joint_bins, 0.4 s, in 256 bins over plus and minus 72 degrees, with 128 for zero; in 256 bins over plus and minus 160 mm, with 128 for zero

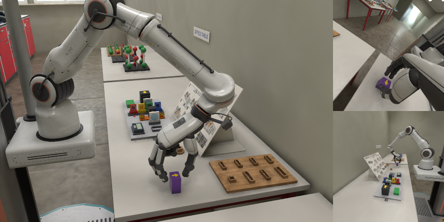R joints 31 36 91 -50 105 125, 433 -320 66, -1 0 -100, -100 6 1, 46, tips 21 33 176, 34 100 178, 9 100 178, -14 57 93, -31 55 85. Torso joints 471. Base. Camera 245 -1022 592, 21 89 -40, 97 -23 -1

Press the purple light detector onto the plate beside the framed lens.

128 129 129 129 125 130 61 128 132 128 128 124 127 128 124 128 128 128 129 128 128 129 128 128 128 128
